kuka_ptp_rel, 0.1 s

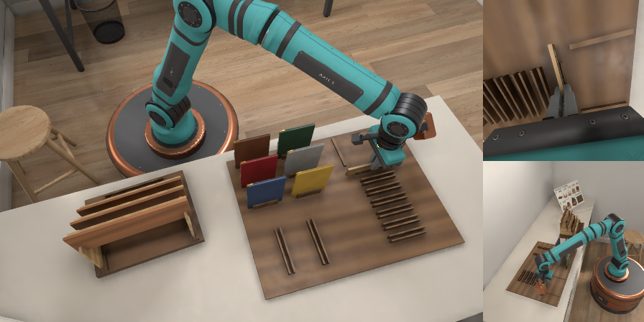R joints -32 18 87 0 74 -45, 719 405 36, 0 0 -100, -97 22 0, 5. Base. Camera 998 -154 930, -45 23 -86, 47 88 -1

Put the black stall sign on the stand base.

PTP_REL {A1 0.00, A2 -0.03, A3 -0.07, A4 0.00, A5 0.10, A6 0.00}
GRIP(0.0)
